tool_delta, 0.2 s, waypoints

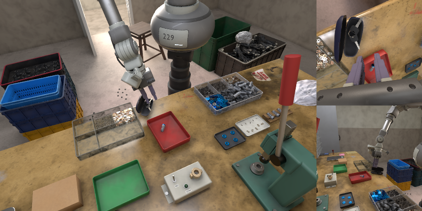R -56 524 566, 33 93 -18, 92 -28 27, 25. Camera 1310, -3 71 70, 100 5 0

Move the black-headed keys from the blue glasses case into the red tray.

R527484489490503491500
